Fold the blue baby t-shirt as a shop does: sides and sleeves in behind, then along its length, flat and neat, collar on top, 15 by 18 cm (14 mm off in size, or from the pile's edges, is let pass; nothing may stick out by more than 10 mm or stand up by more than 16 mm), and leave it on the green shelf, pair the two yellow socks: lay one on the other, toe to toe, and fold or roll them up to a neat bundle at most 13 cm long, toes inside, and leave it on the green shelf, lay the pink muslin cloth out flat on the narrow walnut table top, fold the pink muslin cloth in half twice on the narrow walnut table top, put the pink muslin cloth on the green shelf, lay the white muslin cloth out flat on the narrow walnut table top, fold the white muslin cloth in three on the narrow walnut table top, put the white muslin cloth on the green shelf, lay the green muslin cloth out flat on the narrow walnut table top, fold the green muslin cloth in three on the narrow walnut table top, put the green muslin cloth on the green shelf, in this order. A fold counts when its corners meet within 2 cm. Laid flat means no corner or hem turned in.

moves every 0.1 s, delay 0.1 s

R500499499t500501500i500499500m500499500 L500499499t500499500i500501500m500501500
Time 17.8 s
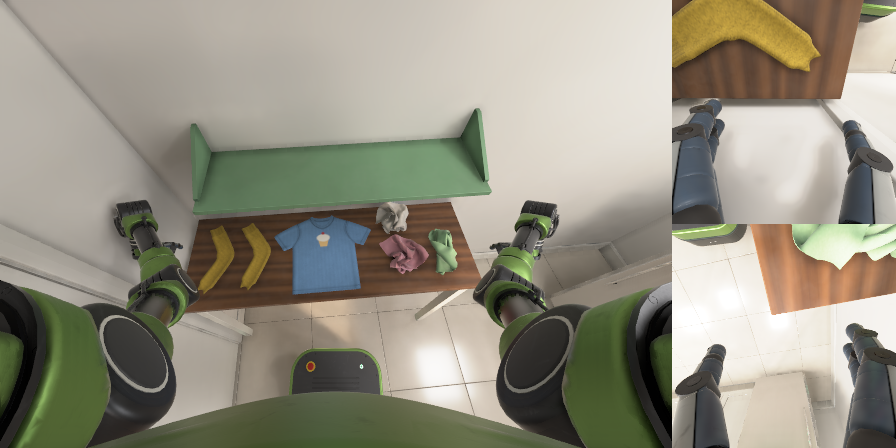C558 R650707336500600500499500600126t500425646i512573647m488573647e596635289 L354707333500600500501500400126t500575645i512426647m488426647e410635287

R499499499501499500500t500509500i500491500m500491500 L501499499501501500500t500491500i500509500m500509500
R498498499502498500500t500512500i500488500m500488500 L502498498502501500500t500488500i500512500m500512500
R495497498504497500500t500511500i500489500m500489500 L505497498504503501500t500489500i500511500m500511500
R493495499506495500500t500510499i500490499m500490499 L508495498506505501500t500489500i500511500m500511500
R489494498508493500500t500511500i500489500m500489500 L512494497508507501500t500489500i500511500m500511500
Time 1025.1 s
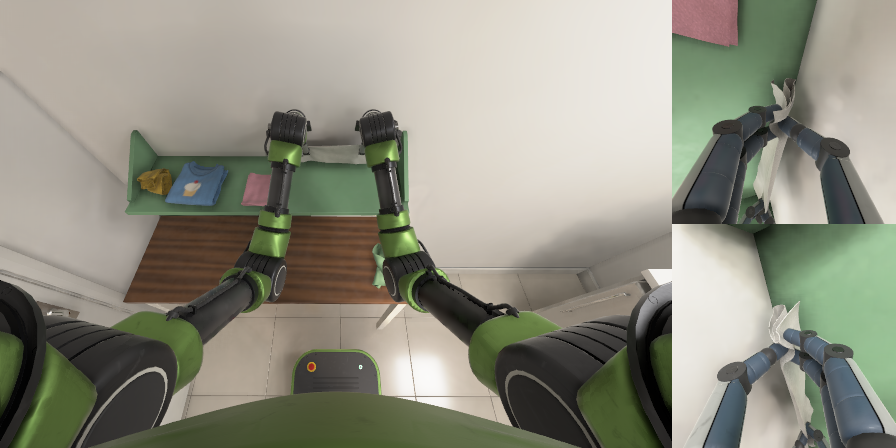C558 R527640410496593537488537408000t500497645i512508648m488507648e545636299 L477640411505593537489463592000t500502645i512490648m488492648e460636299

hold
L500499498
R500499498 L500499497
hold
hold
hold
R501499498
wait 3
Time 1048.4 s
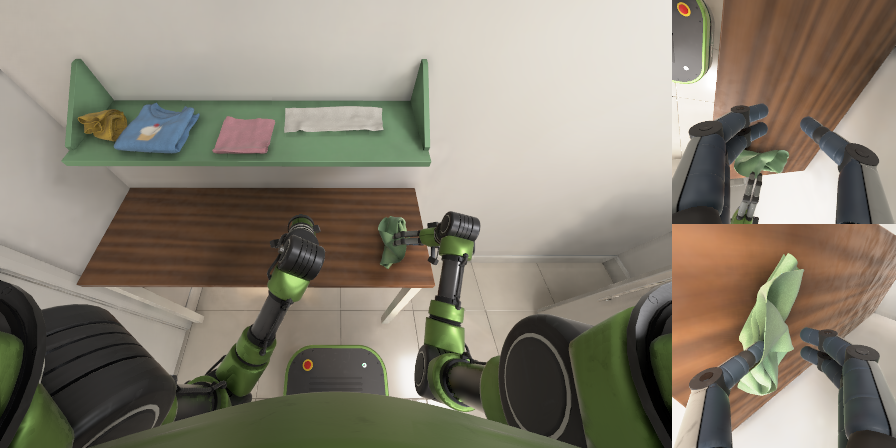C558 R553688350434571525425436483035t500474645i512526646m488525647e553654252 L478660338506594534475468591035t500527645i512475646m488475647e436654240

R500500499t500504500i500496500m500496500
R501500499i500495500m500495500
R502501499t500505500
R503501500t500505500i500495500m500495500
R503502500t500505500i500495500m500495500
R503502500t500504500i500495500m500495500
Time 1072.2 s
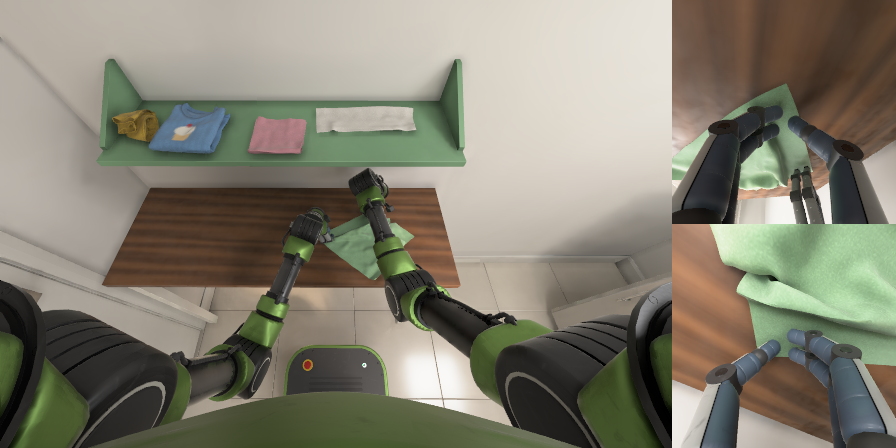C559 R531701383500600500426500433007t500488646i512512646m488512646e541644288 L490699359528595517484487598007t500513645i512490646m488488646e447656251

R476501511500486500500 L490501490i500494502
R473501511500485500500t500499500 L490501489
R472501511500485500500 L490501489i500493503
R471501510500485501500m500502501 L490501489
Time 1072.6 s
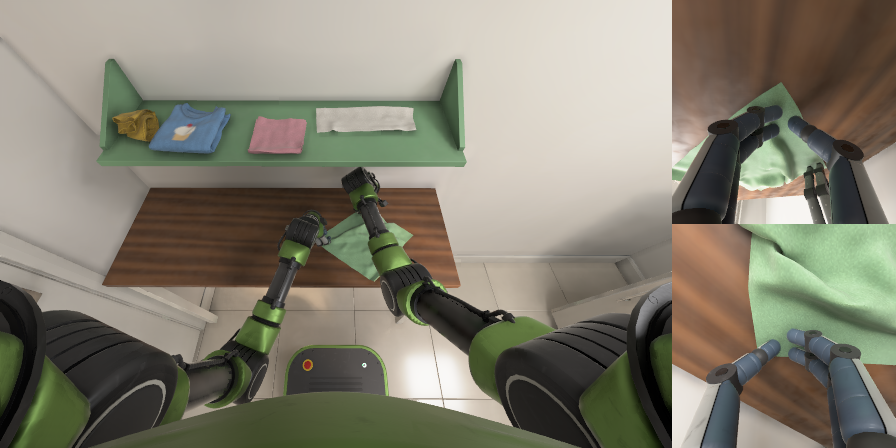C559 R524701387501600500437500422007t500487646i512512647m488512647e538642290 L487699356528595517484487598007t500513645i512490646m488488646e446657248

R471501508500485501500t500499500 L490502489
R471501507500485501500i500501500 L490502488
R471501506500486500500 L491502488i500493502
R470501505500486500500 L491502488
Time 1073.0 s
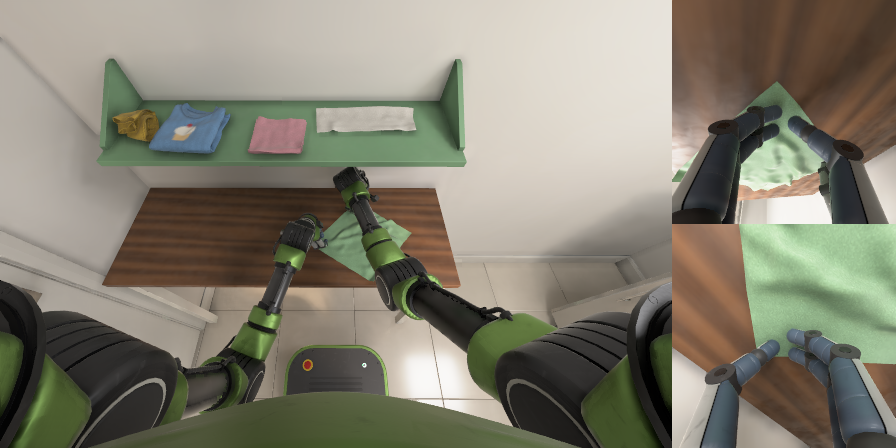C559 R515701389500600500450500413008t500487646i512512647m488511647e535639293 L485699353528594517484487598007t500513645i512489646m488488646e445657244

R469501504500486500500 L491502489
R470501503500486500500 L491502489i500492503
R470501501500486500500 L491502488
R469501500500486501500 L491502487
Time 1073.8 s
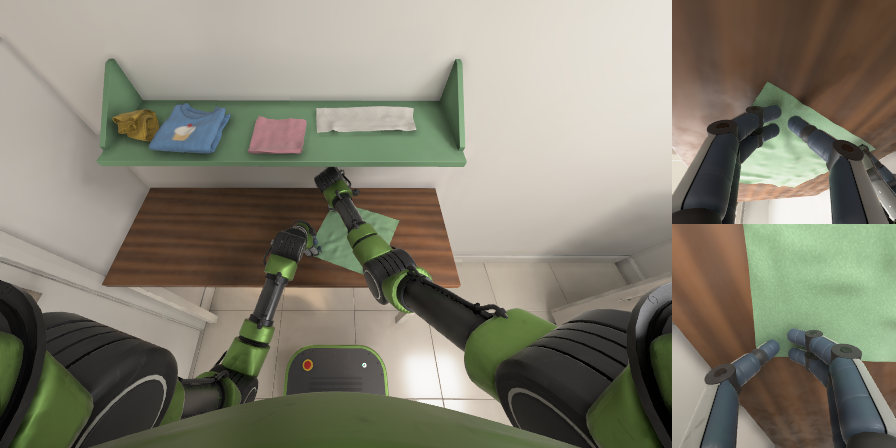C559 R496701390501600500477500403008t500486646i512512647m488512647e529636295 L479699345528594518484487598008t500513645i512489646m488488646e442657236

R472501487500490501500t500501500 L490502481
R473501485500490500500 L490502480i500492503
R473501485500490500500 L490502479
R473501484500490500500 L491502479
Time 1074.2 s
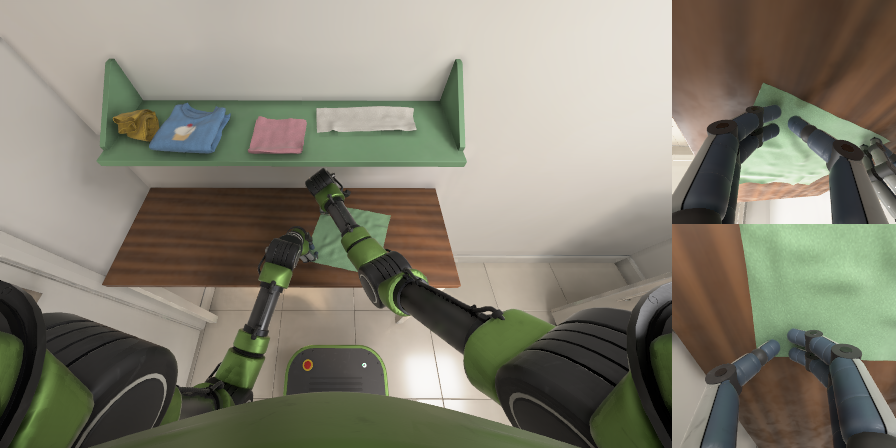C559 R488701386500600500488500401008t500487646i512512647m488512647e526637293 L476699340528594518484486598008t500513645i512488647m488488646e441656230

R474501484500490500500 L492502479
R475501482500490500500 L493502479i500492503
R476501482500490500500 L493502479
R477501482500490500500 L494502480
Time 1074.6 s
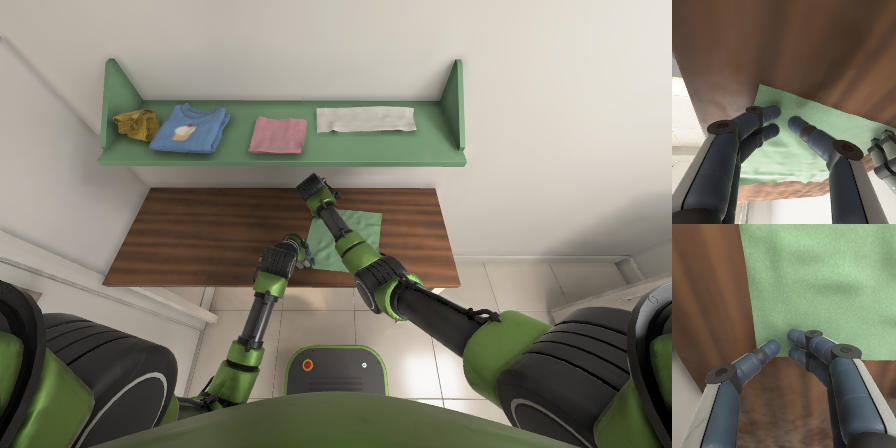C559 R480701381501600500499500400007t500487646i512512647m488512647e524638290 L474699334528594518484487598008t500513645i512488647m488488646e439655223

R479501483500491501500t500499500 L495502481
R482501485500492501500m500503501 L496503483
R486501487500494500500 L497503486
R490501490500496500500i500499500 L498503489
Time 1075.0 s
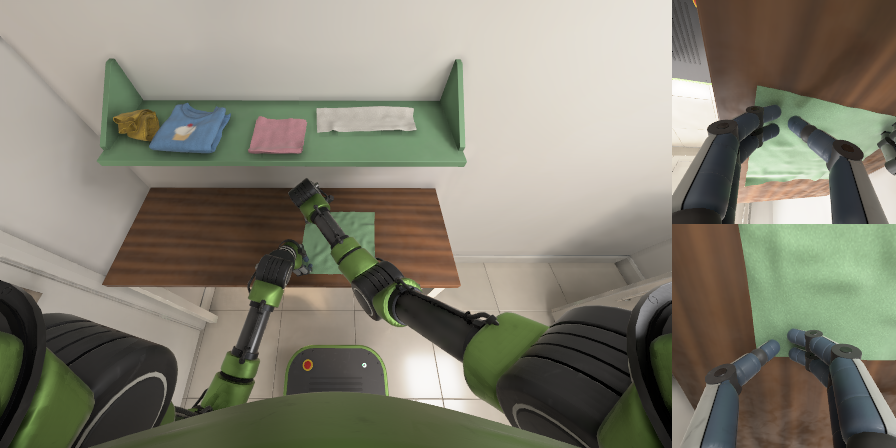C559 R474701377500600500508500400008t500487646i512512647m488512647e523639288 L473699329528594518484486598008t500513645i512489647m488488646e438654219

R493501492500497500500 L499502491i500491502
hold
Li500490503
Rt500501500i500501500
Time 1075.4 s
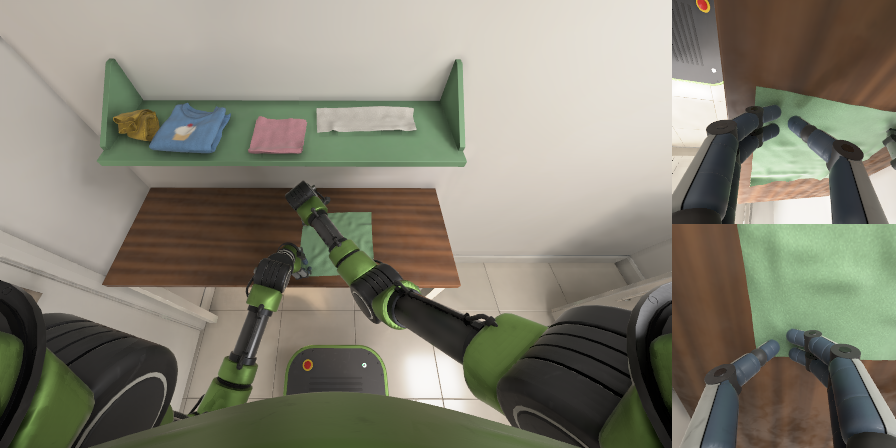C559 R472701375500600500510500401008t500487646i512512646m488512646e523639287 L472699327528595518484486598008t500513645i512488646m488488646e437653217

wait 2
R500498499t500493500i500507500m500510501 L500499498t500507500i500484502m500493500
R500494498t500491500m500511501 L500495498i500482502
R500488499t500492500m500512501 L501491498i500482502
R501483498t500496500m500505500 L501488498500500501500
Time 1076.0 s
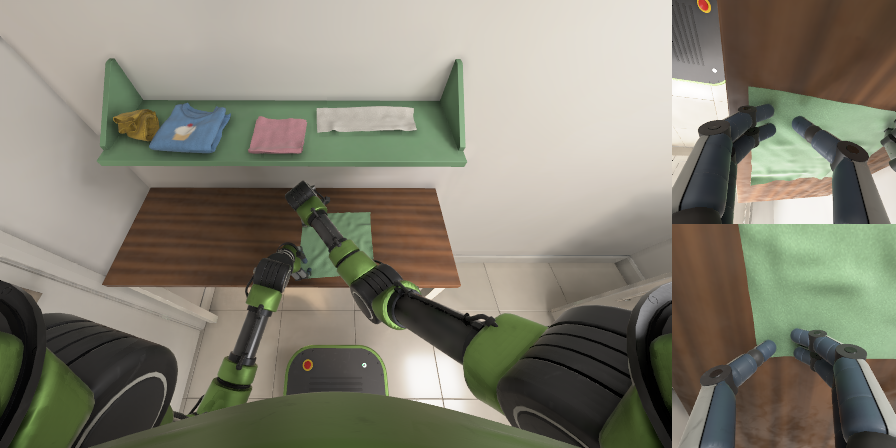C559 R472699375500600500510500401024t500479646i512518646m488522647e523639286 L472698327528595517484487598025t500519645i512472648m488482646e437653217

R505481496502501501500t500500499m500498499 L501487498501500502500i500499500
R510480492504501501500t500501500m500496499 L501488498502501503500i500509498
R519481485505502502500 L500489496503501504500i500511498
R528481478506502502500m500498500 L500491495503501505500
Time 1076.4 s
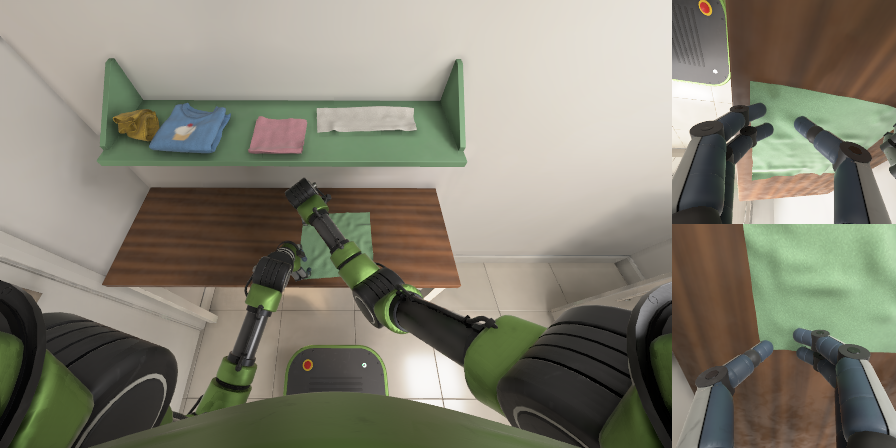C559 R474693373499600504509504400022t500480645i512518646m488520647e526642283 L472694326525595518485485598024t500520645i512477647m488482646e437653216

R536483470506503502500 L499492494503501506500
R542485465507503502500 L499493494503501506500i500502500
R546488462507503502500 L499495494503501506500
R547490460507503502500 L499496494503501506500
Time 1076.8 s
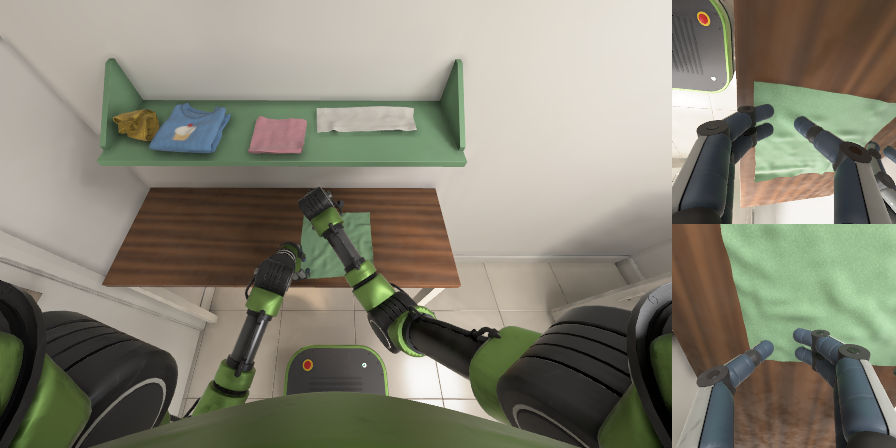C559 R486688364496599511506511401022t500480646i512518646m488519647e536651269 L472692325519596521487481597022t500520645i512481647m488481646e435653215

R545493460506503502500 L500497494503501506500
R542496461506503502500 L500498495503501505500
R538498463505503501500 L500498496503501505500
R536500464505503501500 L500499497503501504500
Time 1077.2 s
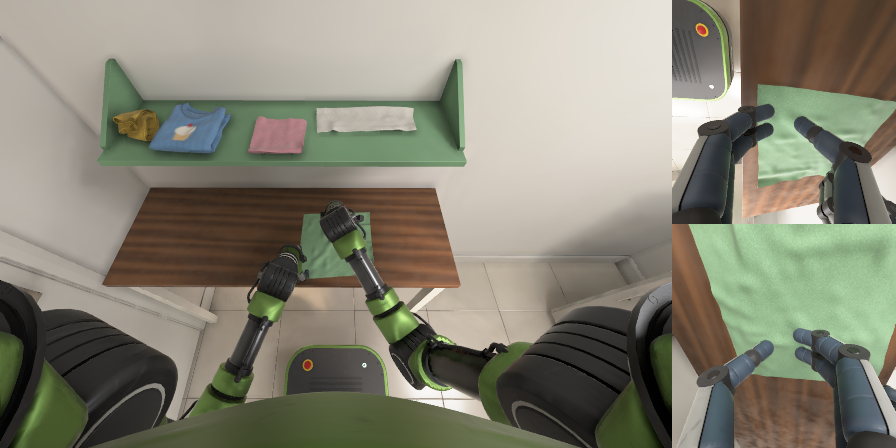C559 R500687352494598518502518402022t500480646i512518646m488519647e547656253 L471692324514596524489477597022t500520645i512481647m488481646e432652214

R534501464505503501500 L501499497503501503500
R533503463505503501500 L501499498503501503500
R532504461505503501500 L500499498503501503500
R531505461505503501500 L500499498503501503500
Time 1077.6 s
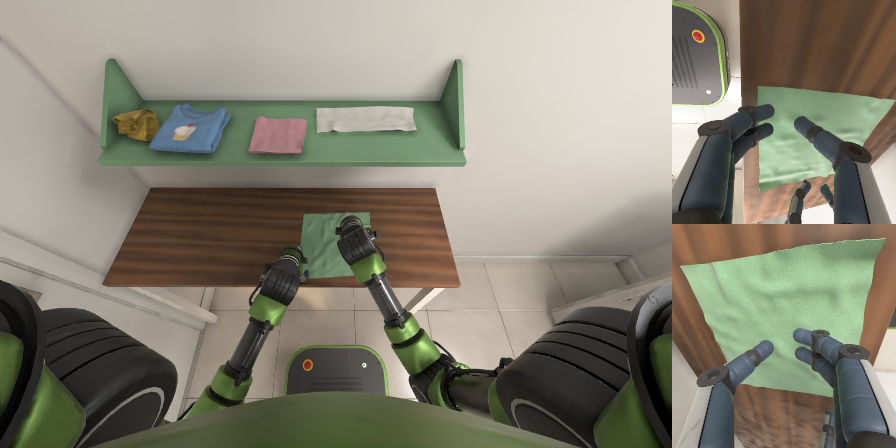C559 R510687341494597524499524403022t500480646i512518646m488519647e556657238 L471691323511596527491474596022t500520645i512481647m488481646e431652213

R529506462505503501500 L500499498503501503500
R526507465504503501500
R522507470503502501500 L500500498502500502500
R518507475503502501500 L500500499502500502500
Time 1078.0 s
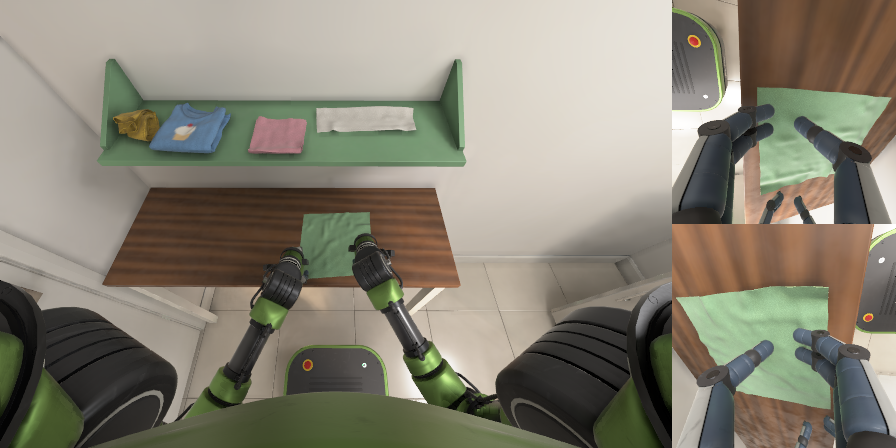C559 R519689330493596529495528404022t500480646i512518646m488519647e565655224 L471691323508595529493471595022t500520645i512481647m488481646e430651213

R513506481
R510504486502501500500
hold
R503501496
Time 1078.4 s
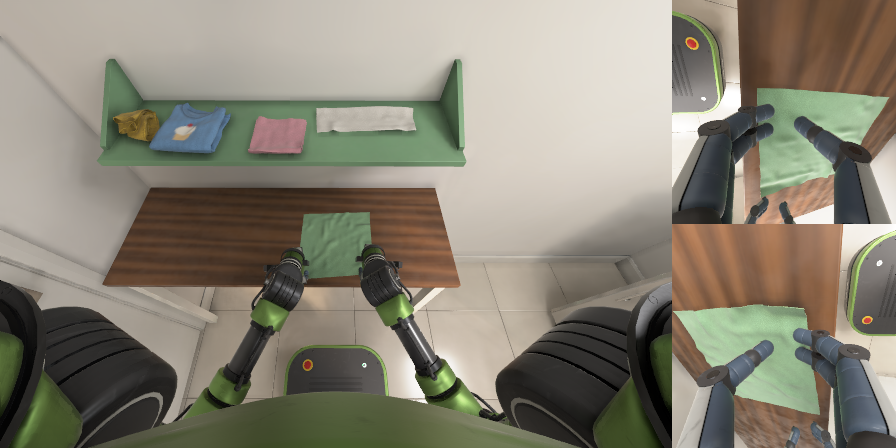C559 R522691325493595531494530405022t500480646i512518646m488519647e569652218 L471691323507595531493470595022t500520645i512481647m488481646e429651213

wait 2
R500500499
hold
Rt500496500i500505500m500504500 Lt500505500i500495500m500495500
R500500499498500500500t500493500i500508500m500508500 L501500498499500500500t500508500i500492500m500492500
R500500499497500500500t500493500m500507500 L501500497497500500500
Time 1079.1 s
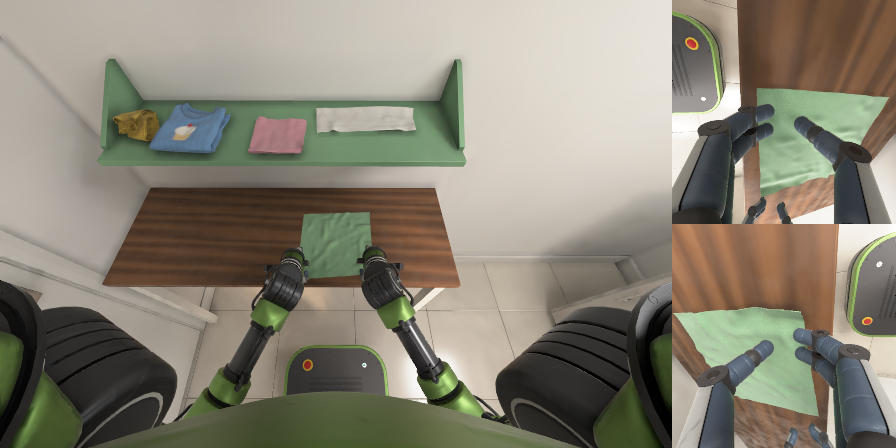C559 R523691325493595531494530405027t500477646i512522646m488522647e569652217 L471691323507595530493470595028t500523645i512478647m488478646e429651213

R501500499494500500500 L501500496494501500500
R501501498491500500500 L501501496491501500500
R502502498488500500500 L501502495488501500500
R502504498485499500500 L501504494485501500500
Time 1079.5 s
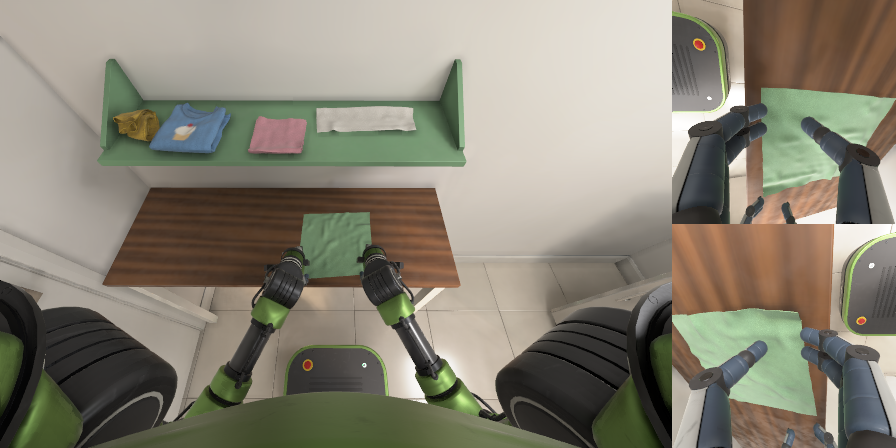C559 R523692324493597524494524403036t500473646i512526646m488526647e566653220 L471692322507597524494476597037t500528645i512474647m488474646e431652215

R502507497482499500500 L501507493482500501500
R501509497480499500500 L501509493480500501500
R501512497480499500500 L501512494481501500500
R501513497483499500500 L501513495483501500500
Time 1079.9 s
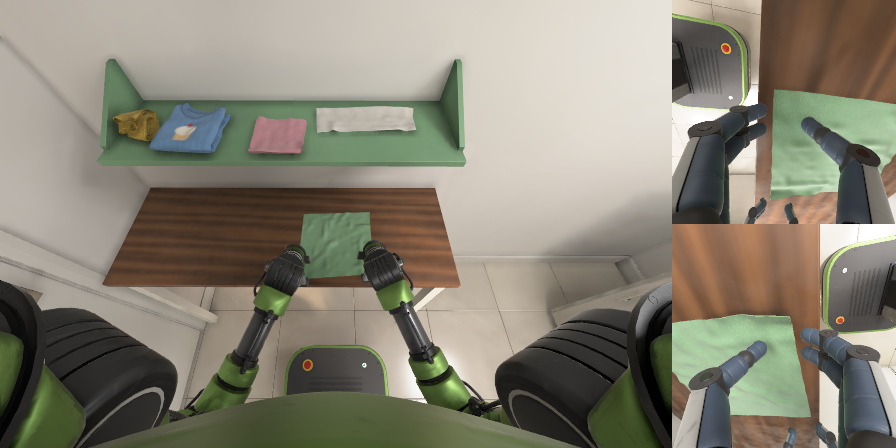C559 R524694323493600505495505400037t500472646i512526646m488526647e561655227 L472694320507600505494495600037t500528645i512473647m488474646e435654222

R501514497487500500500 L500514496487501500500
R500514498491500500500 L500513497491500500500
R500511498 L500511498495500500500
R500508499 L500509499497500500500
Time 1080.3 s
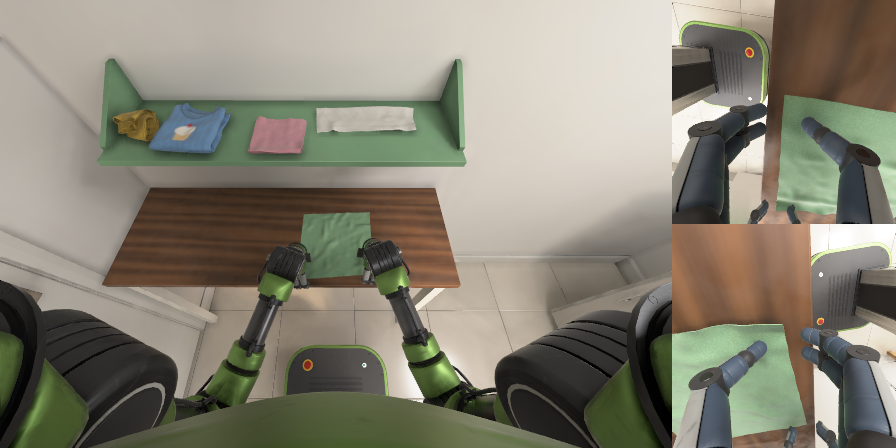C559 R524699322493599491495491401037t500472646i512526646m488526647e559656231 L472699318507599491495509599037t500528645i512473647m488474646e438655226

R500505499 L500505499
hold
hold
Lt500501501
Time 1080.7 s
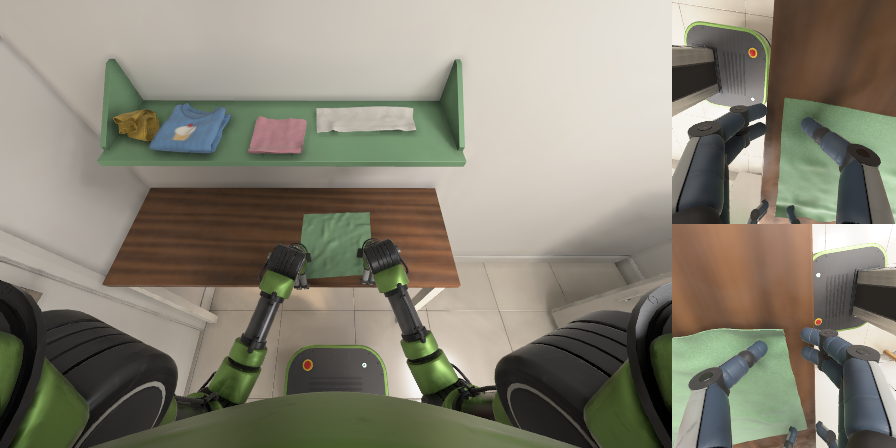C559 R524700323493599490495490401036t500473645i512526646m488526647e558656232 L472700318507599490495510599037t500527645i512473647m488474646e438656227

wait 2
R500502497t500498500
R500502495 L500503497t500501501
R500502492t500498501 L500503496500500500500
R500502490 L500503494
R500502487500500500500 L500503492500500500500t500501501
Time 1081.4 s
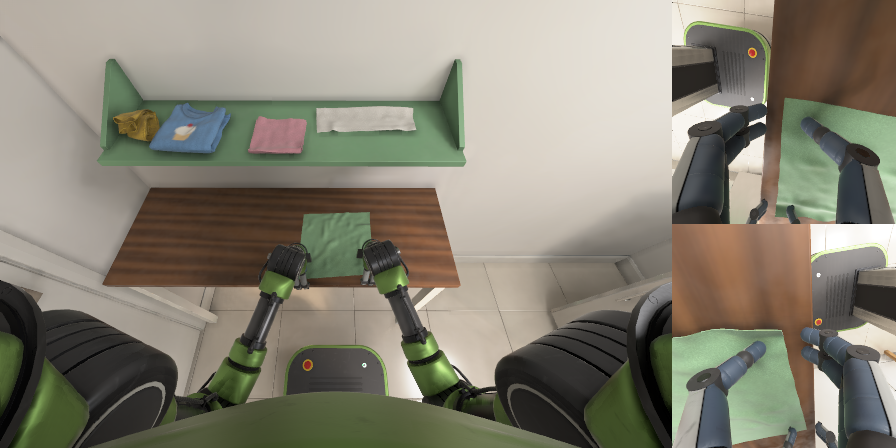C559 R524700322493599491495490401039t500470645i512526646m488526647e559656230 L472700318507599491495510599037t500528645i512473647m488474646e438655226

R500502484t500502500 L500503491500500500500
R500503482502500500500t500503500 L500504489502500500500
R500503482505500500500t500504500 L499504488505500500500
R500504482509500500500 L499505486508500500500
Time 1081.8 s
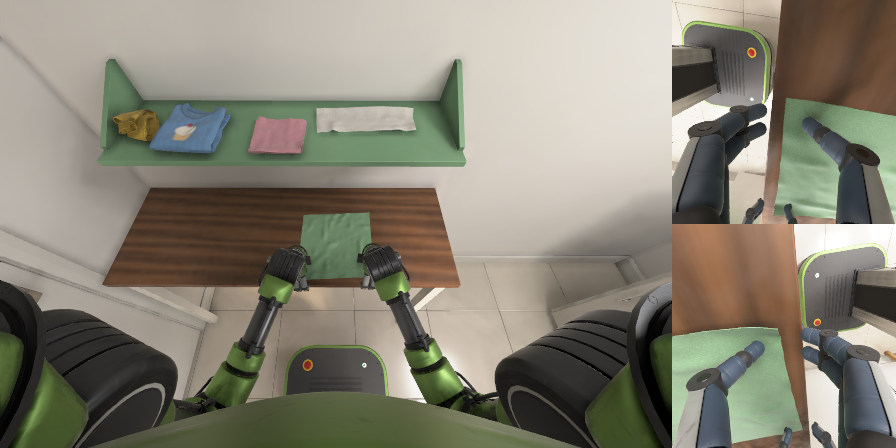C559 R524700317494600493495492400039t500470646i512526646m488526647e562655225 L472700316507599493495507600038t500529646i512473647m488474646e436655223

R500505483512501500500t500503500 L499506485512499500500
R500506484514501500500 L500507486514499500500t500499500
R500506485515501500500 L500507486515499500500
R500506486516500501500 L500507487515500500500t500498500
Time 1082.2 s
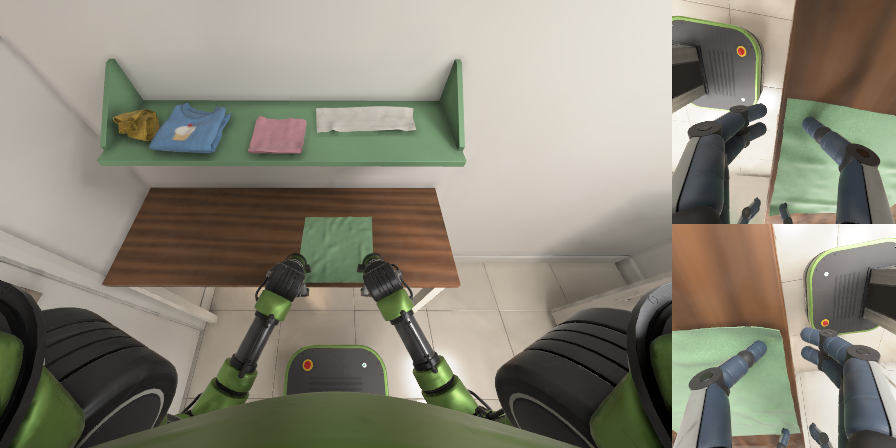C559 R524701313494600506494506400037t500472646i512526646m488526647e569652216 L472701313507600506494494600039t500529646i512473647m488474646e429652214

R500506487516500501500t500502499 L500507487516500500500t500497500
R500506488516500500500 L500507488516500500500
R499506489516500500500 L500507489516500499500
R499505490515500500500t500502500 L500506490515500499500t500496499
